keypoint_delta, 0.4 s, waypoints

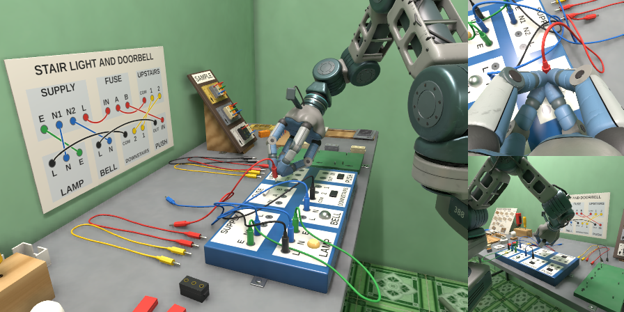R 93 289 732, -52 68 -52, -16 52 84, 0, tips 0 -10 158, 14 0 159, 0 8 156, -10 0 157. Base. Camera 396, -2 33 94, 100 5 0

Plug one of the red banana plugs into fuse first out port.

R502521503499494494498495494t500512494i481500490m500488493r514500492 B500500500
